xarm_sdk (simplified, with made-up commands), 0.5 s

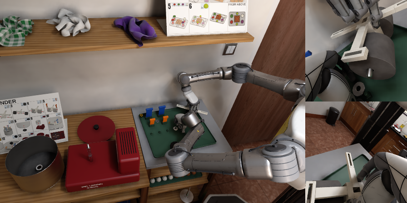R 624 -153 912, -2 -4 -100, -98 18 1, 18, tips 15 28 133, 17 77 135, 7 48 68, -11 46 60. L 618 -37 829, 2 -1 -100, -87 50 -2, 25, tips 15 -22 122, 17 -79 123, 7 -47 80, -11 -44 71. Base. Camera 176 842 1915, 46 -58 -67, -74 -67 7
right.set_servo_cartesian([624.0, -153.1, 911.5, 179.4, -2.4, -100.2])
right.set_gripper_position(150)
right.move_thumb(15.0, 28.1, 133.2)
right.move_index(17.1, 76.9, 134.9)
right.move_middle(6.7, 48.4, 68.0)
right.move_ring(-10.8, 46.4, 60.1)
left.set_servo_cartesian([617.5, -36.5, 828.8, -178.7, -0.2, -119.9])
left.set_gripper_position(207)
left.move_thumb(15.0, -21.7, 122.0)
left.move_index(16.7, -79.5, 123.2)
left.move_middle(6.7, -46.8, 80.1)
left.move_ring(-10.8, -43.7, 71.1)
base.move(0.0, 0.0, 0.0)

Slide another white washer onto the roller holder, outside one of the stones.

right.set_servo_cartesian([623.9, -152.8, 914.6, 179.5, -2.4, -100.2])
right.set_gripper_position(29)
right.move_thumb(14.9, 68.1, 115.3)
right.move_index(23.2, 33.8, 115.8)
right.move_middle(6.7, 48.5, 68.0)
right.move_ring(-10.8, 45.6, 60.7)
left.set_servo_cartesian([617.3, -38.2, 825.3, -178.8, -0.1, -120.2])
left.set_gripper_position(202)
left.move_thumb(14.9, -23.4, 122.3)
left.move_index(16.7, -78.0, 123.2)
left.move_middle(6.7, -46.9, 79.6)
left.move_ring(-10.8, -43.7, 71.2)
